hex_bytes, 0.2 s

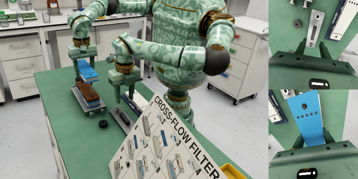R -203 434 858, 1 100 0, -87 1 -49, 58. L -23 464 701, 1 100 -1, 87 0 49, 45. Base. Camera 591, 2 52 86, 100 -3 0

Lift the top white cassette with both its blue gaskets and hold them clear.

6AC7CF76E8008008009157FD8026D880080080097D800800800
